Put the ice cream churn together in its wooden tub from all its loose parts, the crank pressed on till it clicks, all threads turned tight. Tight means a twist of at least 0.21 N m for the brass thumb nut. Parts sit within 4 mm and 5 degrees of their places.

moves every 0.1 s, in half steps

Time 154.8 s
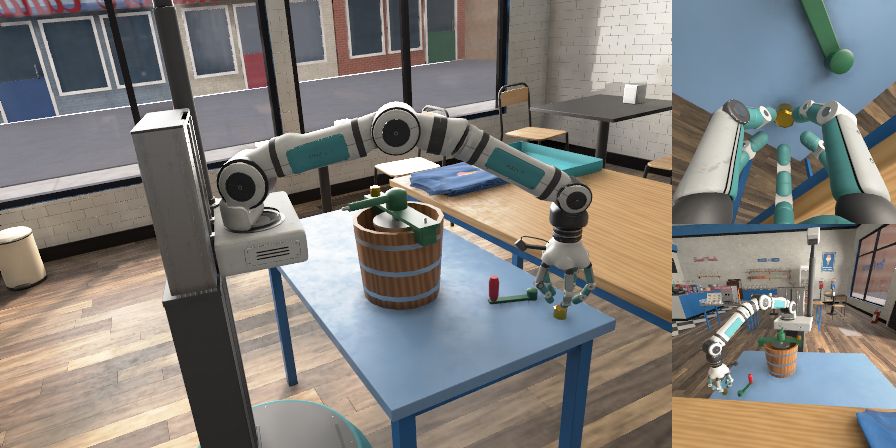C521 R618656500500600500600500510041t500472647i527491647m517523646r483523646l473491646e526549510

R498498501
hold
hold
R498498501
hold
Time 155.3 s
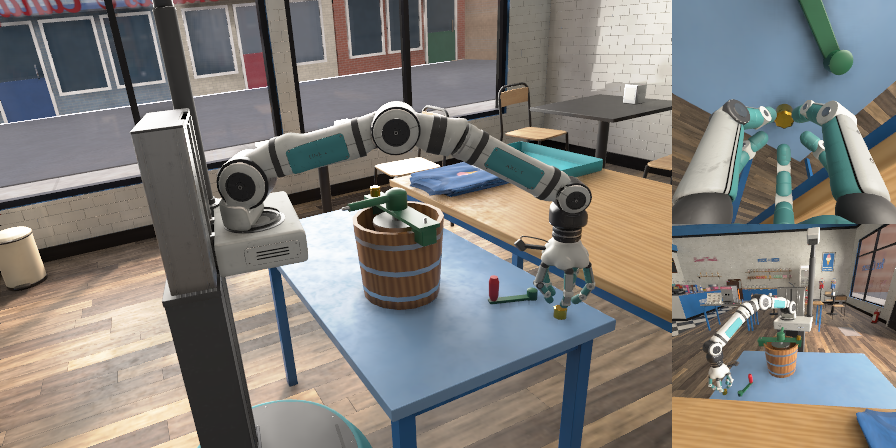C521 R618656500500600500600500510041t500472647i527491647m517523646r483523646l473491646e526549510

hold
hold
R500516500
R500532500t500502500i498501500m499499500r501499500l501500500
R499538502502500501500t500506500i495502500m497496500r503497500l504502500
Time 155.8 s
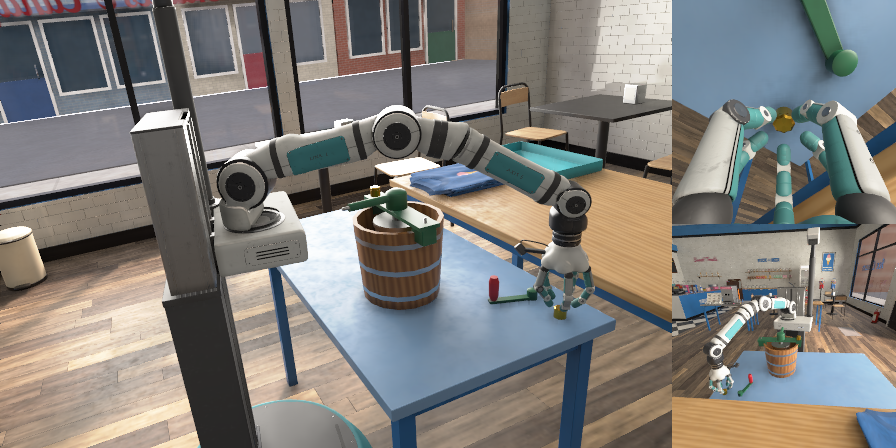C521 R618660500500600500600500510040t500472647i527491647m517523646r483522646l473491646e526552510

R499532502t500509500i492503500m495494500r505494500l507503500
R498520499t500506500i495502500m494492500r506492500l510503500
Rt500506500i495502500m497496500r503496500l504501500
Rt500499500i495501500m497496500r503496500l505501500
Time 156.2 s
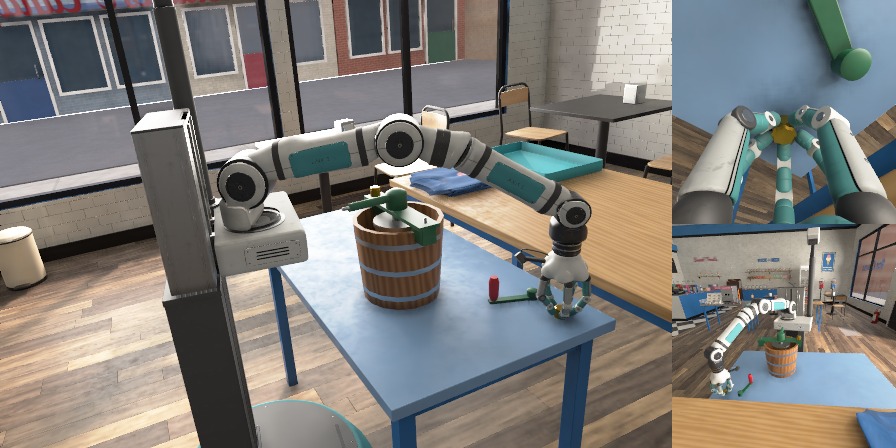C521 R618664500500600501600500510025t500480647i521494647m513517647r488517647l480493647e527556510

Rt500505497i494502497m497496497r503496497l505502497
Rt500511494i486504492m491488492r508488492l514505492
Rt500514493i484505490m490486490r510487490l516506490
Rt500512494m490487491
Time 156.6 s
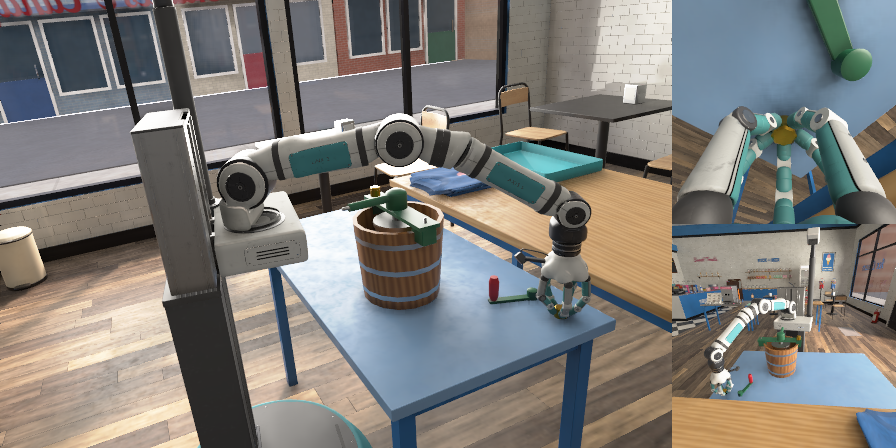C521 R618664500500600501600500510022t500482646i518495646m512516646r489515646l481494646e527556510

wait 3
R498496499
hold
R499496498
hold
hold
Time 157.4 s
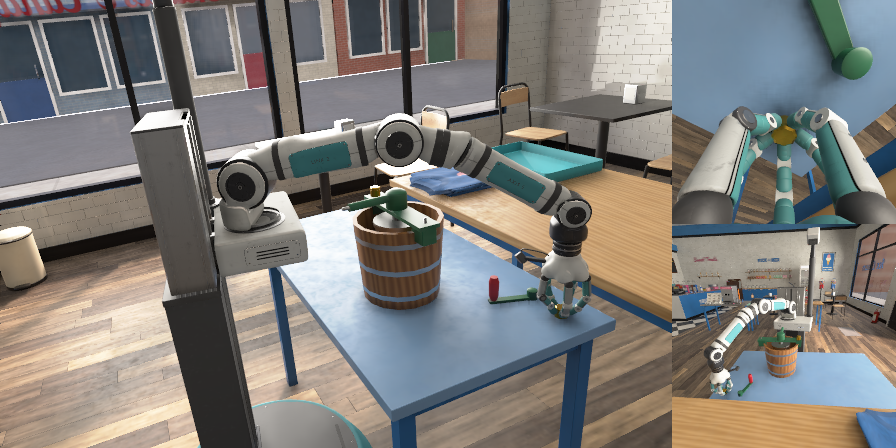C521 R618664500500600501600500510022t500482646i518495646m512516646r489515646l482494646e527556510

hold
R498474501
R494448500500498500500
R482426503499484502500
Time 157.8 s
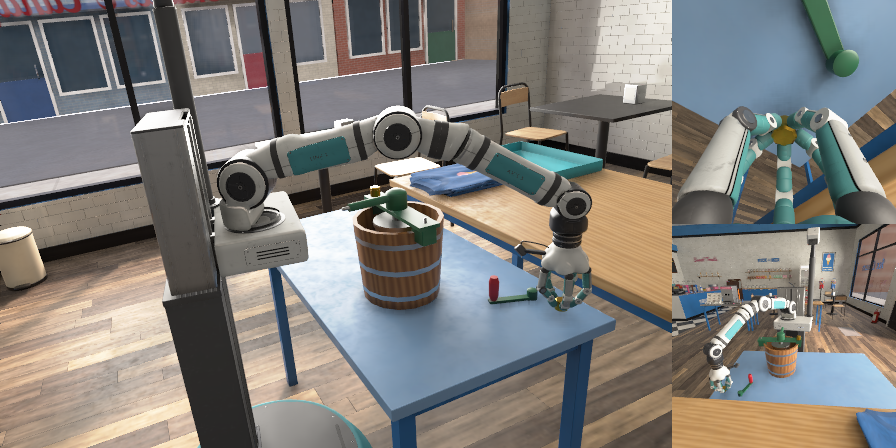C521 R617657500500600500599500512022t500482646i518495646m512516646r489515646l482494646e526552510

R467420507501466504500t500512494i484504491m488487490r509486491l515507491
R450422512503448505500t500513492i482505489m487485488r510484489l518508489
R440432513502436507500t500515492i480505488m485483487r512482488l520508488
R437436515502432507500t500516491i479505487m485483486r513482487l521508486
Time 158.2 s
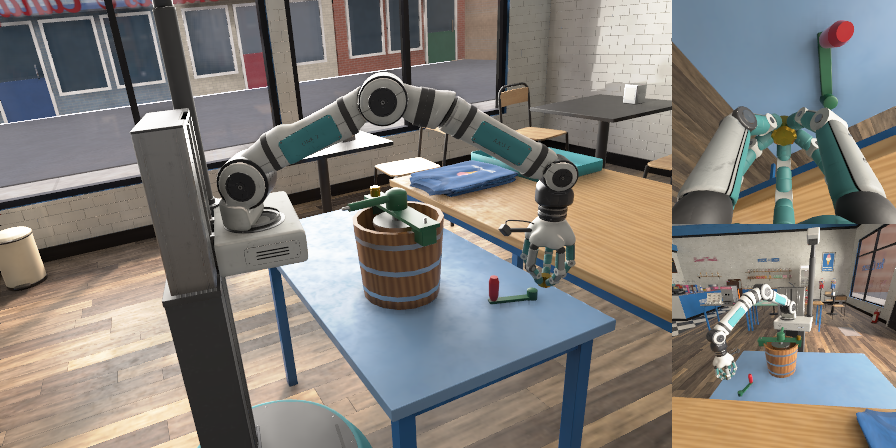C521 R606641502496600501586503551021t500482646i518495646m511515646r489515646l482494646e520534511

R437438515505432506500l521509486
R435438514505432506500
R435438514505432504500
R437438515505432504500
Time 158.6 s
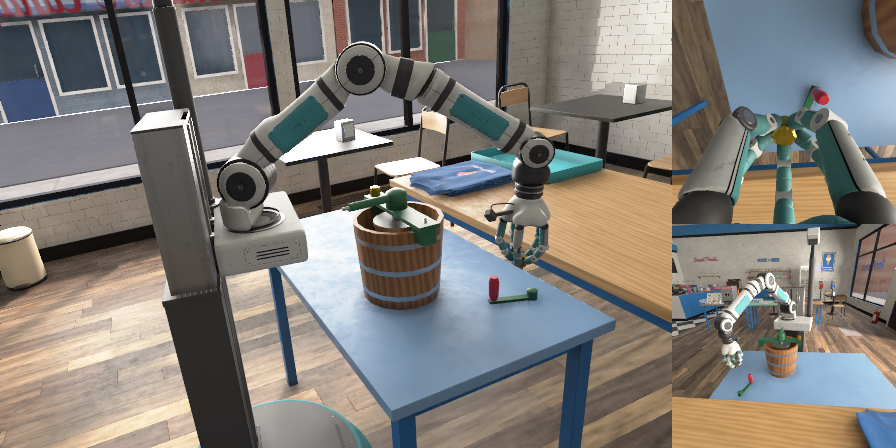C521 R593628506493600501550503587021t500482646i518495646m511516646r489515646l482494646e510517513

R437438515506432502500
R437438515504432501500
R436436512504432499500
R436438512504432499500
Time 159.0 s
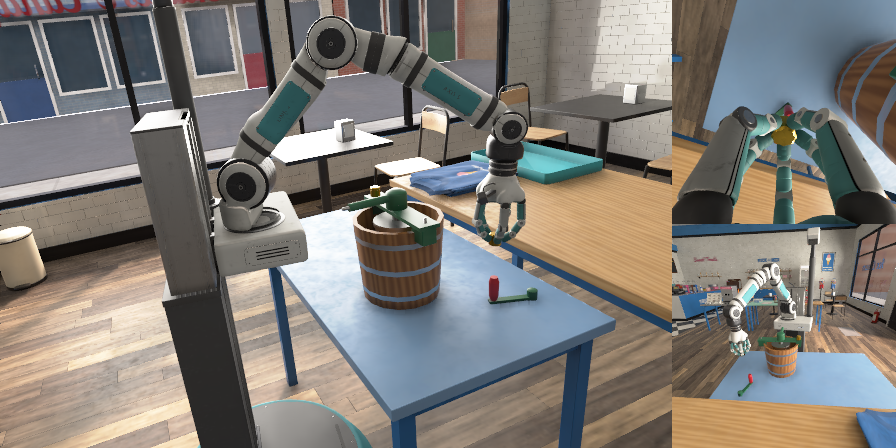C521 R579615509493600500500500600021t500482646i518495646m511516646r489515646l482494646e497504515

R436438512505432497500
R435442514505432497500
R433444513503432497500
R431450515503432497500
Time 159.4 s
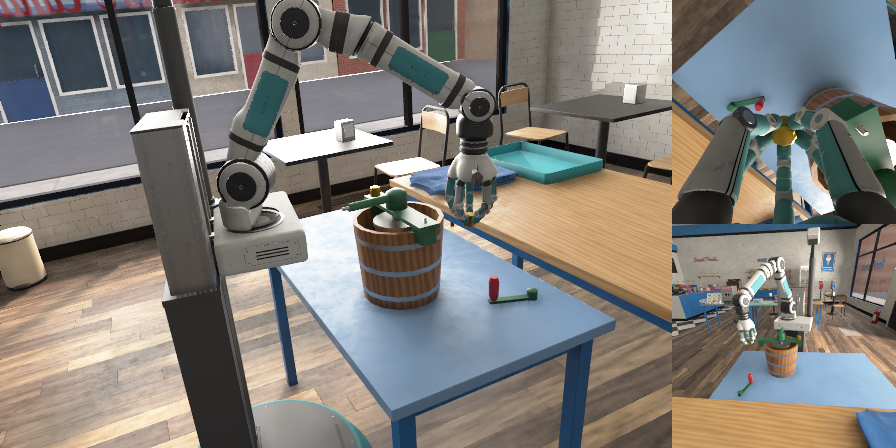C521 R565603512496600500451498587021t500482646i518495646m511516646r489515646l482494646e480493517

R428454516502430499500
R426458516502430499500
R425464515501432496500
R429472514501438496500
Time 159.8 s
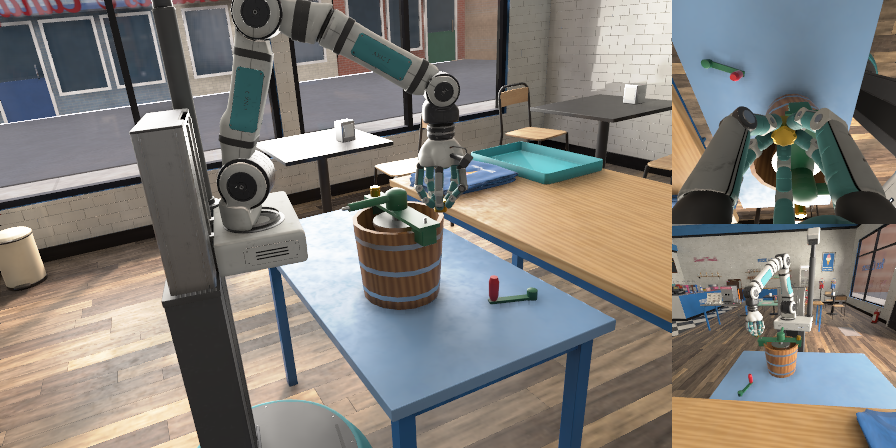C521 R549595516499600499414499551021t500482646i518495646m511516646r489515646l482494646e461486519

R438484513501448498500
R462508508501468498500m485483486r513482486l520510486
R485528502500486500500
R499524498
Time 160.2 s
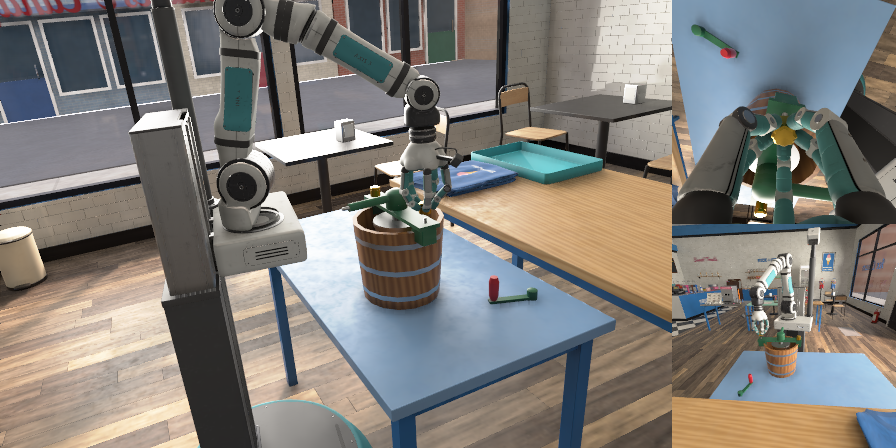C521 R542597517500600499405500532021t500482646i518495646m511516646r489515646l482494646e453484520

hold
hold
hold
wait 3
R499500498
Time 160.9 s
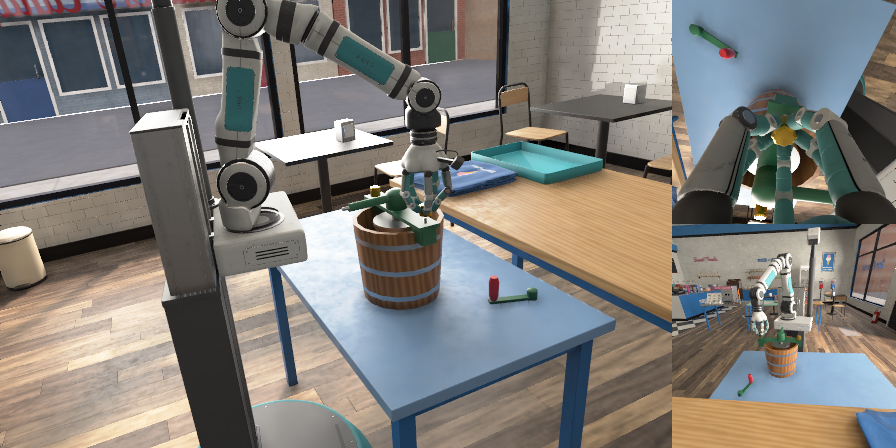C521 R542598517500600499405500532021t500482646i518495646m511516646r489515646l482494646e454485519

hold
hold
hold
R498502499
R498506499502500499500
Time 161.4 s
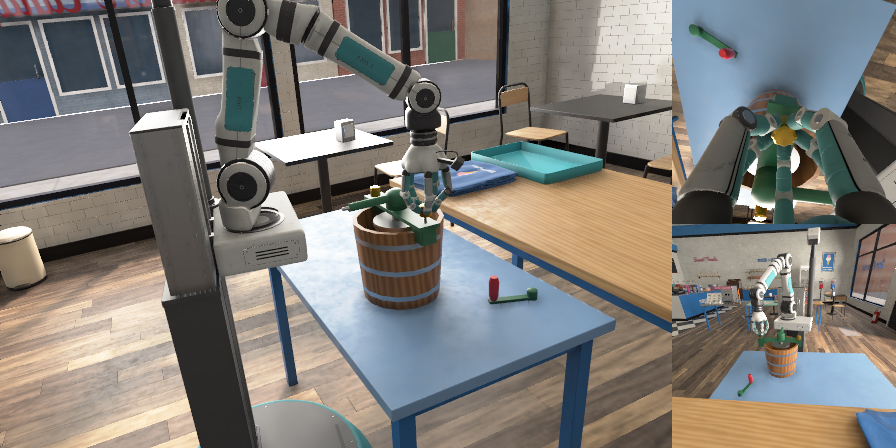C521 R542598517500600499405500532021t500482646i518495646m511516646r489515646l482494646e454485519

R498508499
R496510499
R498516499t500515492i479504488m484483486
R498518499
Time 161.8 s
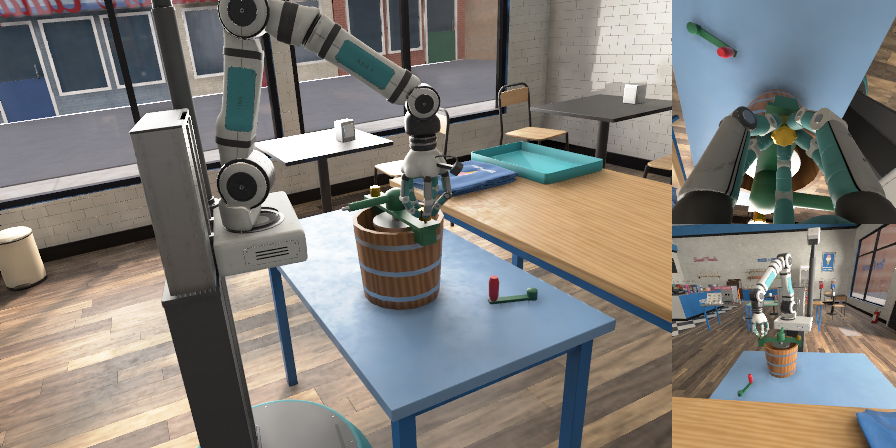C521 R542601517500600500405500532021t500482646i518495646m511516646r489515646l482494646e456485519

R498510499
hold
hold
R500506500500544500500t500521487i472507480m479477478r517475479l528512479
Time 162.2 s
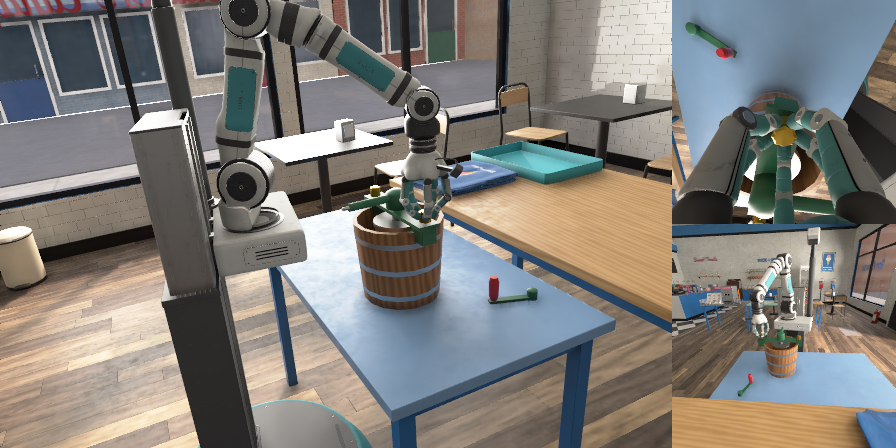C521 R542602517500600500407500536021t500482646i518495646m511516646r489515645l482495645e456485519

R498506499500588500500t500523486i470507478m478475476r519473477l530513477
R498504499500602500500
R500504500500604500500t500522485i470507478m478475476r519473476
R499504502500606500500
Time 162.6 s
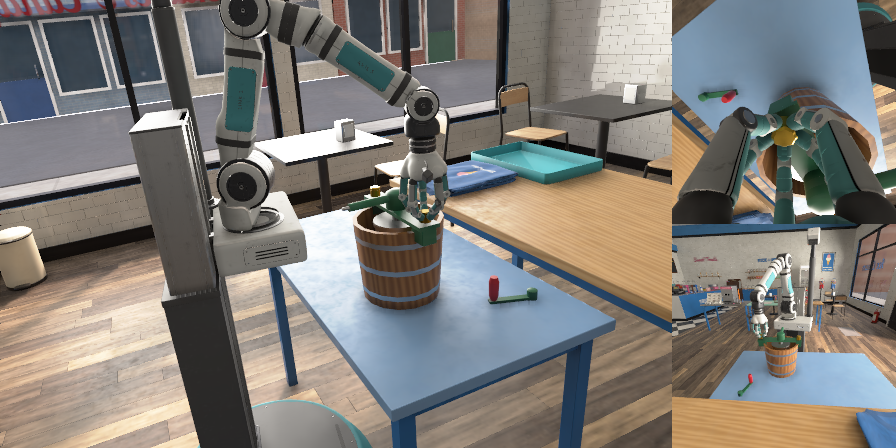C521 R542602517501600499457501590021t500483646i517495645m512515645r489515645l482495645e456485519

R499504502502606501500
R500504500502604501500t500523485m477475475l531513476
R500504500500604500500t500524484i468508476m476474473r519472474l532513474
R500504500500606500500
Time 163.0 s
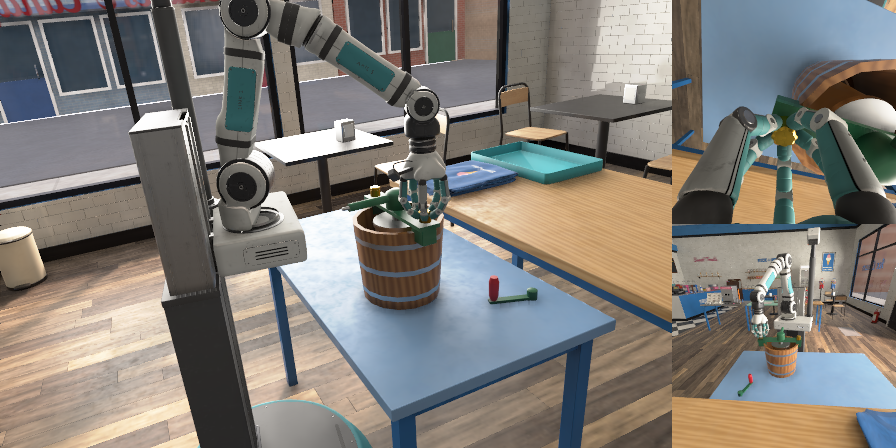C521 R542602517500600500533500594020t500483645i517495645m511515645r489515645l482494645e456485519

R500504500500606500500
R500504500500606500500r520471474l532514474
R502504501500604500500
R502504501500604500500
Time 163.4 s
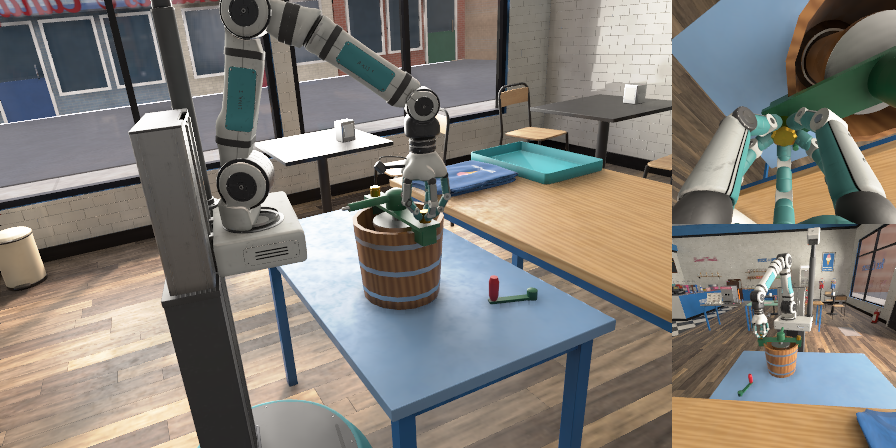C521 R542602517500600499590500543020t500483645i517495645m511515645r489515645l482494645e456485519

R502504501500606500500
R502504501500606500500
R501504498500604500500
R501504498500604500500
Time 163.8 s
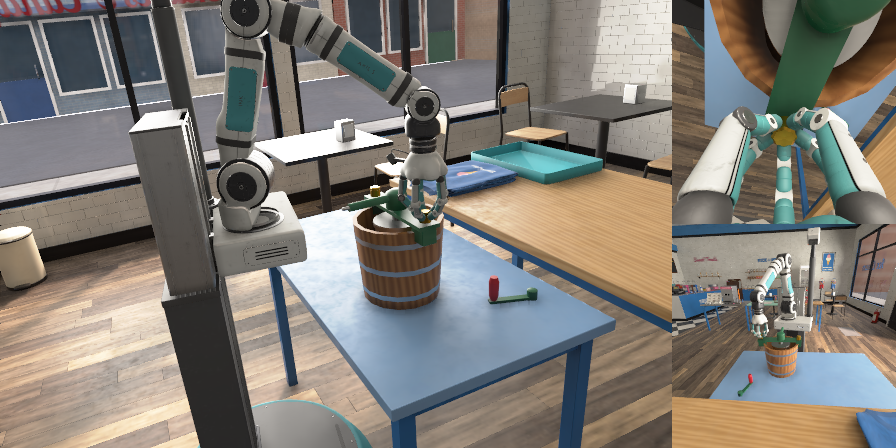C521 R542602517499600500594500467020t500483645i517495645m511515645r489515645l482494645e456485519

R501502498500606500500
R501502498500606500500
R501504498500606500500
R501502498500606500500
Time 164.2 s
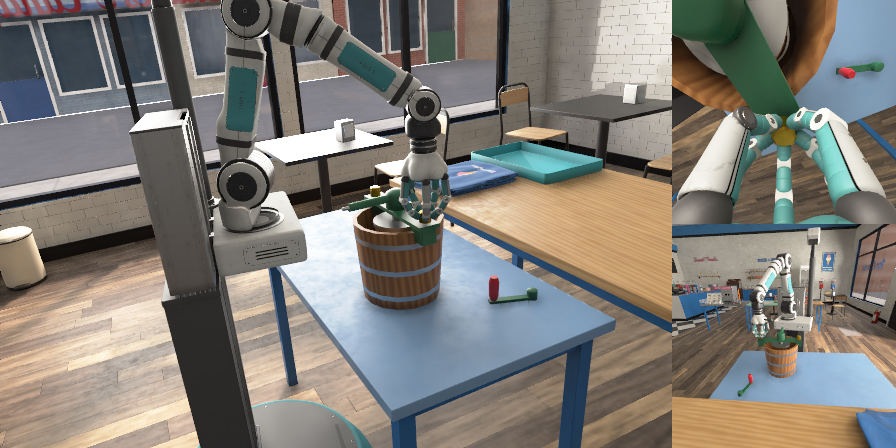C521 R542602517499600500543500410020t500483645i517495645m511515645r489515645l482494645e457485519

R501502498500604500500
R501502498500604500500
R499502498500606500500
R499502498500606500500
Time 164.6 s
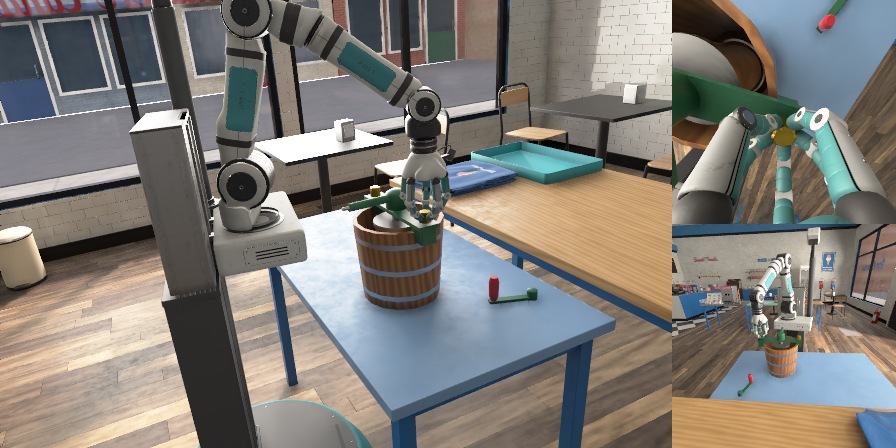C521 R542602517499600501467500406020t500483645i517495645m511515645r489515645l482494645e456485519

R499502498500604500500
R498502499498604499500
R498502499500606500500
R498502499500606500500i469507477m476474473r521471473l532515473
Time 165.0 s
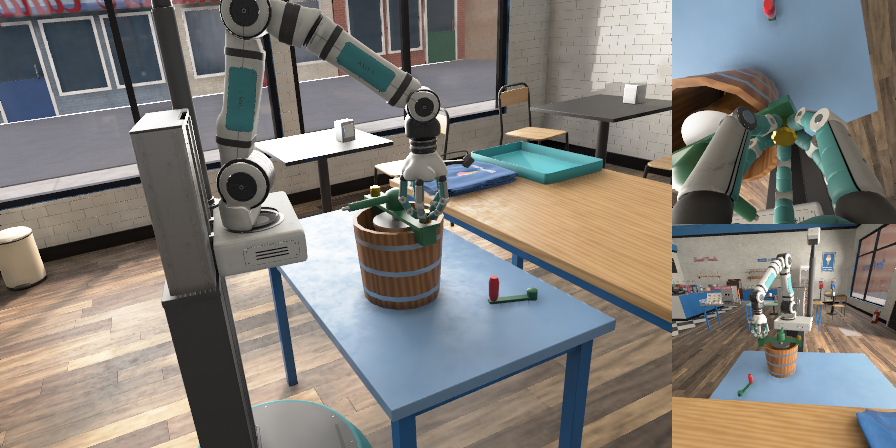C521 R542602517500600501410501457020t500483645i517495645m511515645r489515645l482494645e456485519

R498502499500578500500
R498502499500536500500
hold
hold
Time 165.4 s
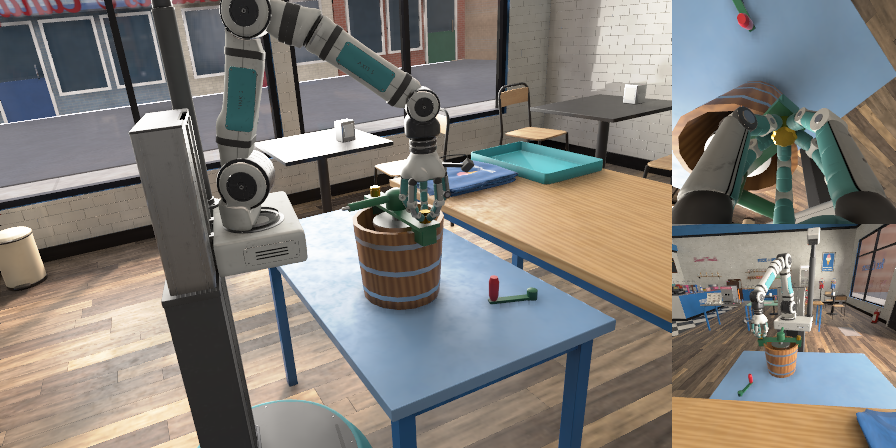C521 R542602517500600500402500481021t500483645i517495645m511515645r489515645l482494645e456485519

Rt500517490i477505485m482480483r515478483l524511483
Rt500505497i493502496m494494496r505493496l508504496
R498500499t500499500i500500501m500500501r500500501l500500501
R498500499500492500500i501500500m500501500r500501500l499500500
R498502499500456500500
R498502499500416500500t500500499m500500499r500500499l499500499
